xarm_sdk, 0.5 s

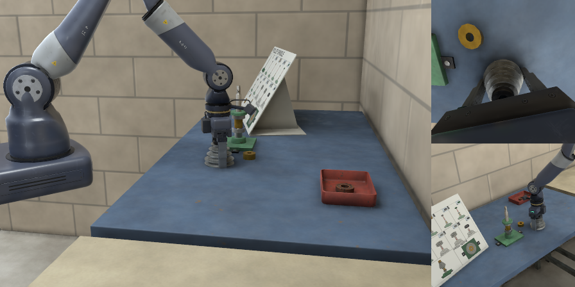R 477 -187 13, 1 -1 -100, -40 -92 0, 79. Base. Camera -176 -1168 382, 53 81 -27, 84 -55 -1
arm.set_servo_cartesian([477.0, -187.4, 12.7, 179.9, -0.7, -23.4])
arm.set_gripper_position(608)
base.move(0.0, 0.0, 0.0)

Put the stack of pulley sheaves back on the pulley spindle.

arm.set_servo_cartesian([480.5, -185.1, 48.7, 179.9, -0.5, -22.9])
arm.set_gripper_position(531)
base.move(-0.1, -0.2, 0.0)
